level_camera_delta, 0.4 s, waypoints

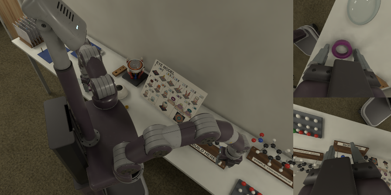R 423 1043 388, 1 100 0, -97 0 24, 52. L -378 1255 1038, 0 100 -1, 25 1 97, 80. Base. Camera 1275, 3 80 60, 100 -4 0

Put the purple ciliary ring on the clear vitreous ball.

R501500499500500499500 L500503500500500500478 B500500500
